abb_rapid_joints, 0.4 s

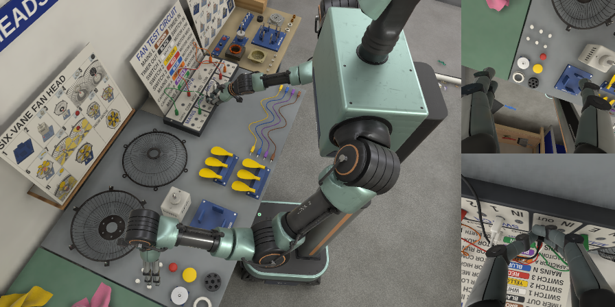R joints -17 19 85 -11 -32 -64, 437 -429 864, 61 -29 -74, 19 96 -21, 0, tips 0 -9 144, 12 -1 142, -12 17 148. L joints 25 17 89 17 -114 90, 531 340 1079, 0 0 -100, 0 -100 0, 126, tips 0 75 145, 12 -74 147, -12 -74 147. Torso joints 930. Base. Camera 355 581 2070, -1 -51 -86, -100 -5 5
T_ROB_R: MoveAbsJ [-17.2,19.2,85.0,-10.8,-31.6,-63.7], vmax, fine, tool0;
T_ROB_R: g_MoveTo 0.0;
T_ROB_R: Set_thumb [0.0,-8.8,143.6];
T_ROB_R: Set_index [11.5,-0.9,142.0];
T_ROB_R: Set_middle [-11.5,17.3,147.5];
T_ROB_L: MoveAbsJ [25.1,16.7,88.6,16.5,-113.8,89.6], vmax, fine, tool0;
T_ROB_L: g_MoveTo 126.1;
T_ROB_L: Set_thumb [0.0,75.1,145.4];
T_ROB_L: Set_index [11.5,-74.1,146.5];
T_ROB_L: Set_middle [-11.5,-74.1,146.5];
Set_torso [930.2];
Set_base [0.0,0.0,0.0];

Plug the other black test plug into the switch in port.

T_ROB_R: MoveAbsJ [-29.3,21.7,105.7,-21.2,-45.8,-43.9], vmax, fine, tool0;
T_ROB_R: g_MoveTo 18.4;
T_ROB_R: Set_thumb [0.0,-18.4,144.8];
T_ROB_R: Set_index [11.5,16.6,146.0];
T_ROB_R: Set_middle [-11.5,17.8,146.4];
T_ROB_L: MoveAbsJ [25.2,16.7,88.3,16.5,-113.6,89.5], vmax, fine, tool0;
Set_base [-0.1,0.0,0.0];
